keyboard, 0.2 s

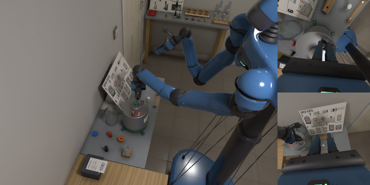R 148 893 1225, -70 71 12, 18 1 98, 24. L 18 1116 1019, 0 100 -1, 99 0 11, 14. Base. Camera 1355, 2 73 68, 100 -2 0

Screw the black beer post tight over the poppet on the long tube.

L> f4 x14
